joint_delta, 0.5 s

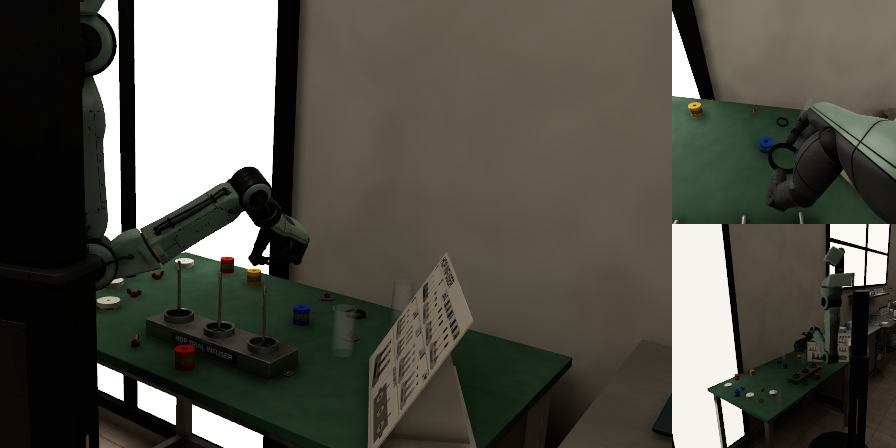R joints 56 -5 125 27 -86 0, 425 -261 192, 26 29 -92, 76 -65 1, 29, tips 22 23 130, 22 89 132, 8 52 85, -13 49 75. Torso joints 766. Base. Camera -1078 -795 660, 94 25 -23, 27 -96 5

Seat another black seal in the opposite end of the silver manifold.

R715490530628359342499t499501500i500500500m500500500r500500500 B500500500
